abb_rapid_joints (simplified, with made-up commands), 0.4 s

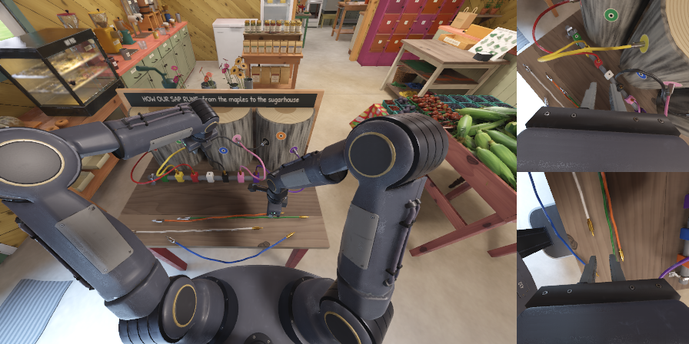R joints -35 37 -13 118 -14 32 134, 377 -53 133, 3 7 -100, 99 -13 2, 23. L joints 6 26 30 92 -65 71 88, 546 230 323, 37 36 -86, 70 -71 1, 23. Torso joints 563. Base. Head 0 50. Camera 50 1 773, 64 0 -77, 0 -100 0
T_ROB_R: MoveAbsJ [-35.2,36.9,-13.3,117.6,-14.4,32.0,134.0], v10, fine, tool0;
T_ROB_R: g_MoveTo 23.2;
T_ROB_L: MoveAbsJ [5.8,26.5,30.3,92.4,-64.9,71.3,88.2], v10, fine, tool0;
T_ROB_L: g_MoveTo 23.3;
Set_torso [563.4];
Set_base [0.0,0.0,0.0];
Set_head [0.0,49.9];

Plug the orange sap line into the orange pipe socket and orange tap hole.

T_ROB_R: MoveAbsJ [-40.0,41.1,-16.6,115.4,-18.8,36.3,135.5], v50, fine, tool0;
T_ROB_L: MoveAbsJ [14.1,15.5,26.2,104.4,-62.5,65.2,91.6], v300, fine, tool0;
Set_base [-0.1,0.0,0.0];
